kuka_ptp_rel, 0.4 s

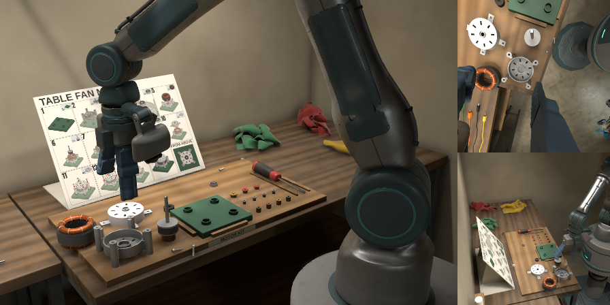R joints -36 16 110 0 54 -56, 417 281 169, 1 0 -100, -100 -5 -1, 90. Torso joints 101. Base. Camera -441 611 579, 78 -51 -35, -56 -83 -2

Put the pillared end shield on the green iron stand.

PTP_REL {A1 0.04, A2 -0.21, A3 -0.32, A4 0.00, A5 0.52, A6 -0.05}
SET_torso({t1 -35.7})
